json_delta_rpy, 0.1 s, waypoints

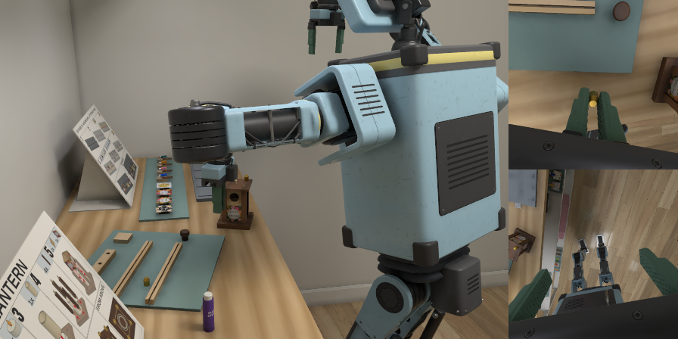R 417 -113 491, 0 0 -100, 0 -100 0, 110. L 260 396 127, 0 0 -100, 60 -80 0, 12. Base. Camera -634 963 578, 76 -57 -31, -60 -80 1

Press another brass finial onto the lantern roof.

{"right": {"position": {"x": 0.2, "y": 0.0, "z": 0.5}, "rotation": {"roll": -0.1, "pitch": -0.9, "yaw": -0.1}}, "left": {"position": {"x": 36.2, "y": -58.9, "z": 23.7}, "rotation": {"roll": -0.2, "pitch": -0.1, "yaw": 0.4}, "grip": 0.00}, "base": {"forward": -0.4, "left": 0.1, "turn_left": 0.0}}
